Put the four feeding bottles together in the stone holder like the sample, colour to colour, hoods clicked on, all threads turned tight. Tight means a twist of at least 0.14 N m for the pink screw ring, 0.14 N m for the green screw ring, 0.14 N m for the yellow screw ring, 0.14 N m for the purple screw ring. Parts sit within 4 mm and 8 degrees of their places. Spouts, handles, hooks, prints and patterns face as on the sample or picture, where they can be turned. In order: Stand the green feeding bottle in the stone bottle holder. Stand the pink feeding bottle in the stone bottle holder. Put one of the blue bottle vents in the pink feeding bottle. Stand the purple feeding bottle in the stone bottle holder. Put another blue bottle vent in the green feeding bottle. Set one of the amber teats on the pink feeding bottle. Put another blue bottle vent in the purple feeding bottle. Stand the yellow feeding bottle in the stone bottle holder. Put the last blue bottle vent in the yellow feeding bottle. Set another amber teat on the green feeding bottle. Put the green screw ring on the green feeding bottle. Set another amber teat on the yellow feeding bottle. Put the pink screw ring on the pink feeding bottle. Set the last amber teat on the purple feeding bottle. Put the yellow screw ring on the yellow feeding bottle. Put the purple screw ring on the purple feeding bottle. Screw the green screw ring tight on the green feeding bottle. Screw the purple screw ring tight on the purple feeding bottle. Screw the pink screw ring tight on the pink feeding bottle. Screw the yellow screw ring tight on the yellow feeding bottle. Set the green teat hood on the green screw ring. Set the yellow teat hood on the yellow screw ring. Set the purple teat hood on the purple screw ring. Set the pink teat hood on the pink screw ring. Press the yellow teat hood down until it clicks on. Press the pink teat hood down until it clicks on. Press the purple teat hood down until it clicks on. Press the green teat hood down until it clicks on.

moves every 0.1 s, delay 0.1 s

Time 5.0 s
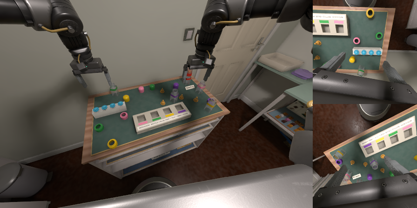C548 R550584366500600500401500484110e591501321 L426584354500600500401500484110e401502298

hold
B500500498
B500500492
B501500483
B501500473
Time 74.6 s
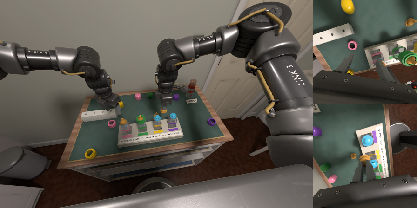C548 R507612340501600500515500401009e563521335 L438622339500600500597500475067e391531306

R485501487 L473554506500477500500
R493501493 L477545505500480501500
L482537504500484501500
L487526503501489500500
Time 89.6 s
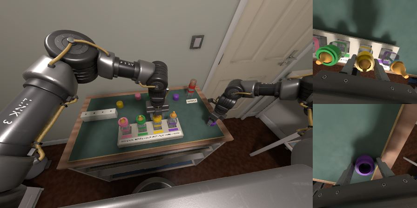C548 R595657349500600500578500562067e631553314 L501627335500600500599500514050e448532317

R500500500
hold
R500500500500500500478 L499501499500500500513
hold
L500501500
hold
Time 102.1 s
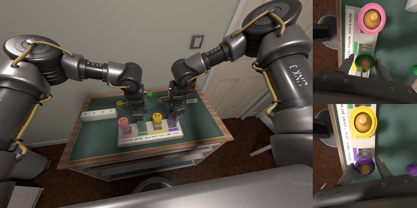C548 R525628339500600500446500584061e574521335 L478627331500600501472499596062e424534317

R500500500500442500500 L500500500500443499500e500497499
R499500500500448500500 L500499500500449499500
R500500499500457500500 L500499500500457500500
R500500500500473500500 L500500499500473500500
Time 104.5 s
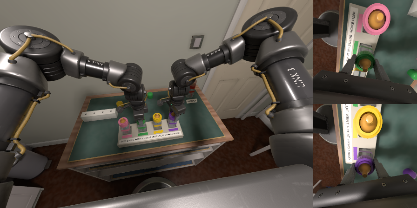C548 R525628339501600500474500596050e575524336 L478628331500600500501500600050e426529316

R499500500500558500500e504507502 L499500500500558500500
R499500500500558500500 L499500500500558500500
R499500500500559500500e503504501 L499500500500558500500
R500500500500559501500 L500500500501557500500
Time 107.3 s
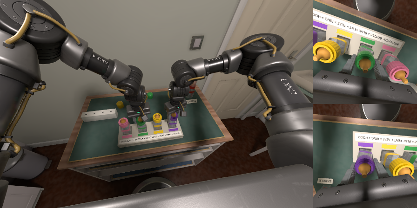C548 R525629339500600500412500453050e581537338 L478629331500600500404499474050e437515313

hold
R500500500500500500511 L500500500501500500511
hold
hold
hold
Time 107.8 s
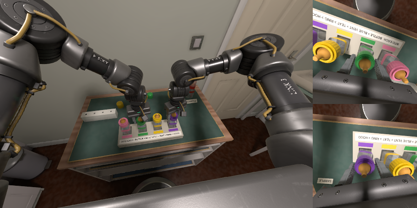C548 R525629339500600500412500453061e581537338 L478629331499600500404500474061e437515312

R500500500500493500500 L500499500500493500500
R500500499500475500500e499495499 L500499500500476500500
R500500499500458500500 L500500500500460500500
R500499500500450500500 L500501499500452499500
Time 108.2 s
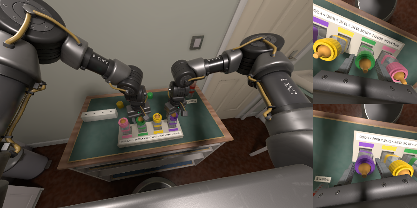C548 R525629339500600500422500437061e580535338 L478628331499600500410499456061e435516313

R499499501500448500500e497492499 L500500499500450499500
R500500500500448500500 L500500499500450500500
R500500500500448500500 L500500500500450500500
R500500499500448500500 L500500500500449500500e494508503
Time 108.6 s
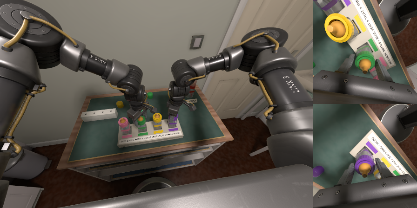C548 R525629339500600500480500402061e580533337 L478628331500600500456500410061e432520314

R500500500500448500500 L500500500500450500500
R500500500500447500500 L500500500500449500500
R500500500500451500500e498493499 L500500500500453500500
R500500500500458500500 L500500500500459500500
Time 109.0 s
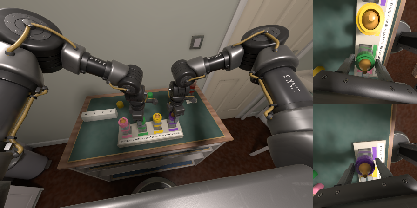C548 R525629339500600500547500412061e579531337 L478628331500600500521500402061e429524315

R500499500500468500500 L500500500500470500500
R499499500500483500500 L500500500500484500500
R500500500
hold
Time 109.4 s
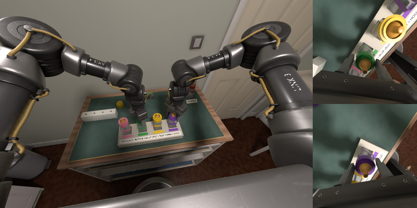C548 R524629339500600500576500435061e578530337 L478629331500600500554500416061e428526316

hold
R500500499500500500484 L500500499500500500484
hold
hold
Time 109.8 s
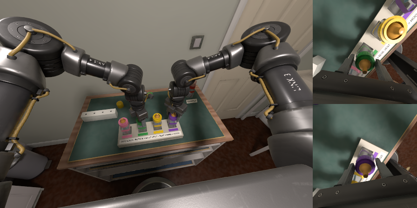C548 R525629339500600500576500435057e578530337 L478629331500600500554500416051e428526316

hold
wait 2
R500499500500502500495 L500500500500502500500
R500499500500518500500 L500500500500517500500
R500500500500539500500 L500500500500537500500e506490497
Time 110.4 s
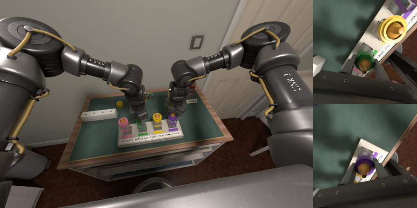C548 R525629339500600500574500433050e578531337 L478629331500600500552500415050e429525316

R500500500500554500500e503506501 L500500500500551500500
R500500500500559500500 L500500500500556500500
R500500500500560500500e503505501 L500500500500556500500
R500500500500560500500 L499500500500556500500
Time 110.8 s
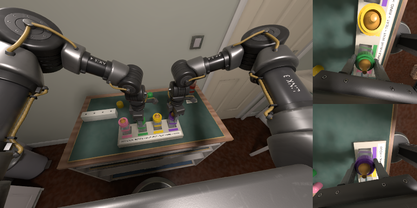C548 R525629339500600500514500401050e579533338 L478629331500600500489500401050e432521315

R500500500500555500500 L499500500500552500500
R500500500500550500500e501503500 L500500500500547500500
R500500500500539500500 L500500500500537500500
R500500500500529500500 L500500500501527500500
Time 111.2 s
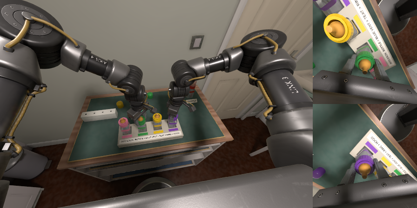C548 R525629339500600500447500415050e580534338 L478628331500600500431499428050e434518313

R500500500500517500500 L500500500501516500500
R500500500500509500500 L500500500500508500500
hold
hold
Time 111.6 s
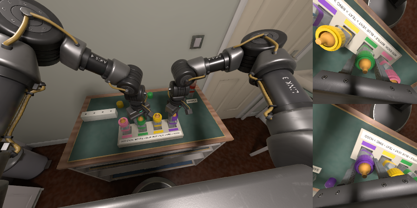C548 R525629339500600500432500427050e580535338 L478628331500600500419500441050e435517313

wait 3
L501500499
hold
hold
R500500499500502500513 L501500499500502500513
hold
hold
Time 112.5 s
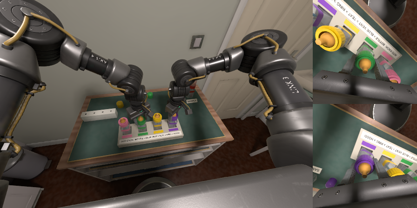C548 R525629339500600501431500427058e580535338 L478628331500600500419500442054e435517313

hold
hold
hold
R500498500500497500500 L499498500500498500500
R500494500500491500500 L500494500500492500500
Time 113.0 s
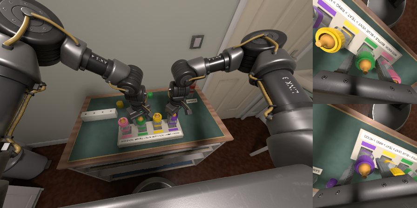C548 R525629339500600500430500428063e580535338 L478628331500600500418500443063e435517313

R500486500500481500500 L500487500500481500500
R500475500500466500500 L500477500500466500500
R499467500500452500500 L498471499500453500500e489485494
R497466499500442500500 L496471499500444500500e487486494
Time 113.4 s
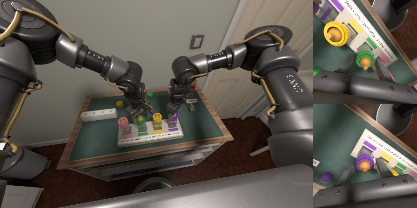C548 R525622339500600500457500410063e581528336 L478622331500600500440500420063e432513311

R494472498500438500500 L493476498500440500500e485491495
R491480498500436500500 L490484498500437500500e482498497
R488487499500435500500 L488488498500437500500e481501498
R487491499500436499500 L488491499500437500500e482502499
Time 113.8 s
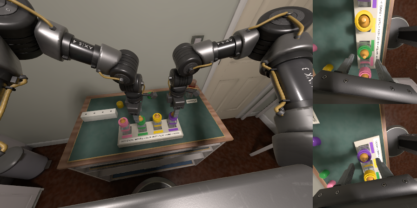C548 R522612339499600500536500407063e579520334 L475614330500600500515500401063e425511310

R487493498500436499500 L488492498500437500500
R488493497500436500500e487487497 L488493497500437500500
R488495497500435500500e486486496 L487494497500437500500
R488496498500436500500 L488495498500437500500
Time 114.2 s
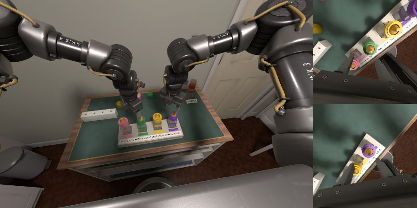C548 R517610338500600500594500466063e573515333 L471611329500600500583500445063e418513310

R487498498500437500500 L488498498500438500500
R487499498500436500500 L488499498500437500500e485508500
R487501498500435500500 L487501498500437500500e486507499
R487502498500435500500 L487501498500437500500e486507499
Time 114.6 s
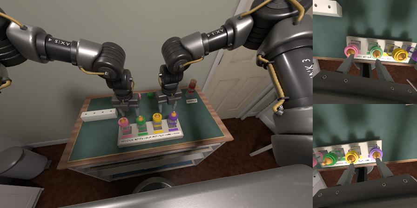C548 R513609337500600500588500548063e567512332 L466610328500600500597500524063e412516309

R487503497500436500500 L487503497500437500500e487510500
R487503498500437500500 L488504497500437500500e486510500
R487504498500436500500 L488506498500437500500e487511500
R488504498499436500500 L488506498499437500500e485510499
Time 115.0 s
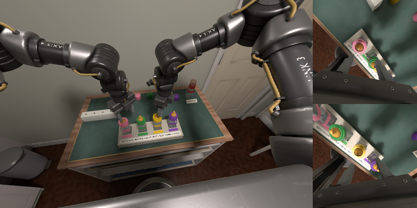C548 R508610336501600500522500598063e561510331 L461611328500600500546500589063e406520309

R488505497499436500500 L488507498499438500500e489505498
R489508498500436501500 L489508498500437500500e491500497
R490513498500436501500 L490512498500437500500e493505499
R494521499500438500500 L493518498500439500500
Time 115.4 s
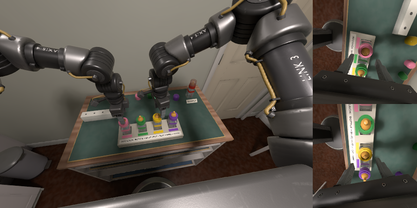C548 R503613335500600500441500580063e555509330 L457614327500600500466500594063e403522308

R496528499500442500500e483511503 L496524499500444500500
R498530500500451500500e486512504 L497527500500452500500
R499525500500461500500 L499524501500462500500
R500517500500474500500 L500516500500475500500
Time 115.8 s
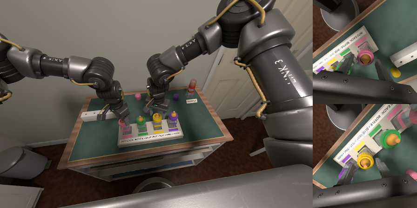C548 R502623335500600500402500521063e549514331 L455624326500600500413500549063e401531310

R501511499500484500500 L501509499500485500500
L500504499500493500500
R500501500500498500500
hold
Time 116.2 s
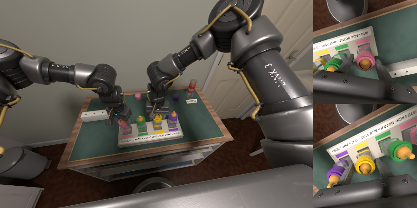C548 R501627335500600500400500501063e548516331 L455627326500600500405500531063e401533311

hold
R500500500500500500482 L500500500500500500482
hold
hold
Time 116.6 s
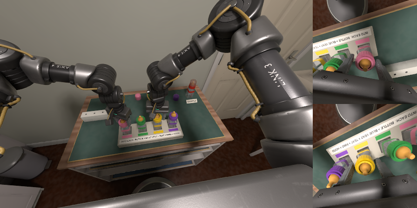C548 R501627335500600500400500501061e548516331 L455627326500600500405500531056e401533311

hold
hold
hold
R501500500500502500500 L500500499500502500500
R501500500500519500500 L500500499500519500500
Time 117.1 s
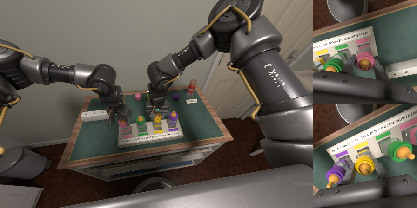C548 R501627335500600500400500502050e548516331 L455627326500600500405500532050e401533311

R500500500500541500500 L500500500500541500500e502493499
R500500499500556500500 L500500500500556500500
R500500500500561500500 L500500500500562500500
R500500500501562500500e507509505 L500500499500563500500
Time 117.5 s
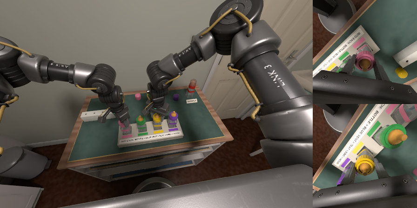C548 R502627335500600500420500560050e550519333 L455627326500600500443500582050e402531311

R500500500501563500500 L500500499500563500500
R500500500501562500500 L500500499500562500500e507491500
R500500500500562500500 L500500500500563500500
R500500500500562500500e504509503 L501500500500562500500
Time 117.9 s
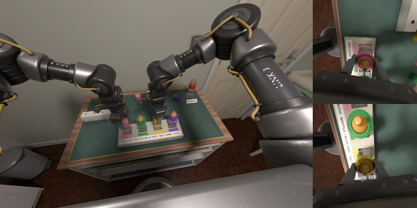C548 R502627335500600500491501600050e553523335 L455627326500600500522500597050e403528311

R500500500501562500500 L501500500500562500500
R500500500501562500500 L500500499500562500500e506491499
R500500500500563500500 L500500499500563500500
R501500500500563500500 L500500500500563500500
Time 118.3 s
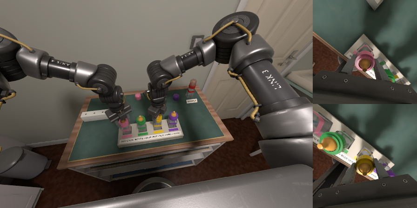C548 R501627335500600500567500574050e555527336 L455627326500600500587500550050e406525310

R501500500500562500500 L501500500500562500500
R500500500500562499500e502508502 L500500500500562500500e505491499
R500500500500562499500 L500500499500562499500
R500500500500563499500 L500500500500563499500
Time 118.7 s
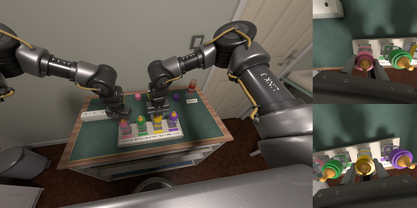C548 R501627335500600500600500501050e557531338 L455627326499600500595501470050e407522310

R501500499500562500500 L501500500500563500500e505492499
R501500500500563500500 L501500500500563500500
R501500499500563500500e499500500 L501500499500563500500
R500501500500563499500e496496499 L501500499500563500500e500500500
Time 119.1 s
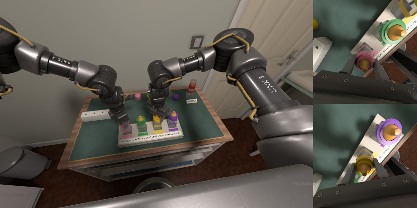C548 R501627335499600500569501427050e558535338 L455628326499600500543501410050e409519310

R500500499499562499500 L501500499500563499500
R500500499499562500500e499502500 L500500499499562499500
R500500499500563500500e498496499 L500500500499563500500
R500500499500563500500 L501500500499563500500e499502500
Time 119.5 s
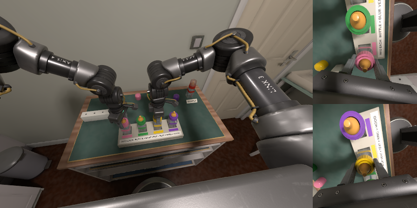C548 R502627335500600500493500400050e557533338 L455628326500600500461500408050e410518309

R500500499500561500500 L501500499500561500500
R500500500499554500500 L500500499500554500500
R500500500499545501500 L500500500500545500500
R501500500500529501500e503504501 L500500500500529500500
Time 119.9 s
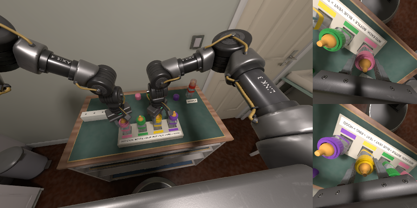C548 R502627335501600500428500430050e558536339 L455627326500600500410500456050e410518309

R500500499
R500500499500503500500
hold
L500500500500500500500
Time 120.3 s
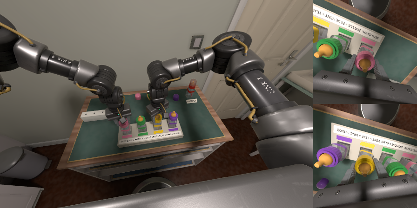C548 R502627335500600501421500439050e558536339 L455628326500600500406500467050e410518310

R500500500499500500511 L500500500500500500511
hold
hold
hold
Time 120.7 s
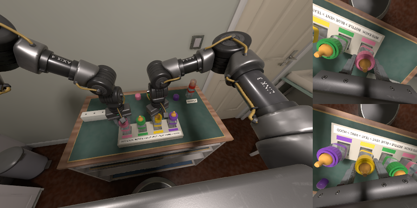C548 R502628335500600500421500439061e558536339 L455628326500600500406500467061e410518309

hold
hold
R500500500500492500500 L501499499500492500500
R500500500500472500500 L501499499500472500500
R500499500500453500500e497491498 L500500500500453500500
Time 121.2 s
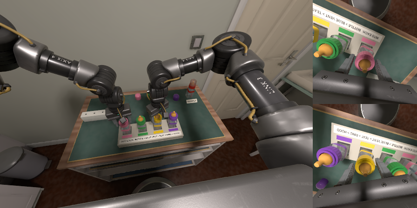C548 R502628335500600500425500434061e558536339 L455627326500600500408500461061e410518310

R500499499500443500500 L499501500500443500500
R500499500500442500500 L500500500500442500500
R500500500500442500500e497490498 L500500500500442500500
R500500500500442500500 L500500500500441500500
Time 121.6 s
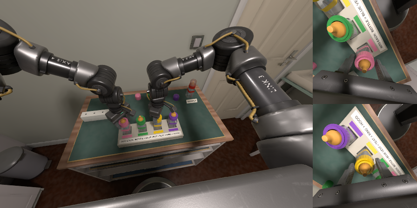C548 R502627335500600500488500401061e557532338 L455627326500600500457500410061e408522310

R500500500500442500500 L500500500500441500500
R500500499500442500500e497490497 L500499500500441500500
R500500500500441500500 L500500500500441500500
R500500500500441501500 L500500500500441500500e497507501
